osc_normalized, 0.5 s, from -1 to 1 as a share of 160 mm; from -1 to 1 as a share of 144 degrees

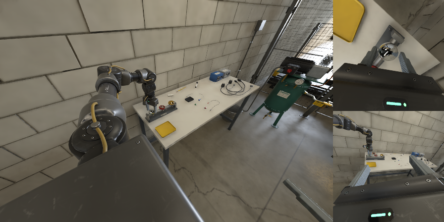R 414 -43 406, 31 95 -7, 88 -26 40, 110. L 392 680 85, 0 0 -100, -40 92 0, 62. Camera 99 69 661, 44 61 -66, 81 -58 0

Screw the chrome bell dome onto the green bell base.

[0.000, 0.000, 0.000, 0.000, 0.000, 0.000, -1.00, -0.001, -0.005, -0.002, 0.000, 0.000, -0.273, 0.13]
